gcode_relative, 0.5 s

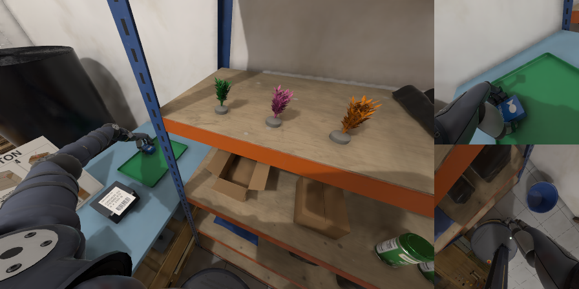R 90 -381 811, 3 88 -47, 6 -47 -88, 30, tips 56 104 74, 27 144 97, 4 153 102, -18 145 97, -40 122 85. L 587 588 804, -1 -17 -98, -100 8 0, 40, tips 16 -18 124, 21 -73 125, 4 -73 125, -12 -73 122, -27 -71 109. Base. Head 17 43. Camera 129 25 1400, 70 22 -68, 30 -96 0

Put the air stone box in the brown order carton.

T1 G91 G1 X0.0 Y0.0 Z0.0 A0.0 B0.0 C0.0 S29.3
T2 G91 G1 X-16.5 Y-3.7 Z80.5 A0.2 B0.0 C-1.7 S25.1
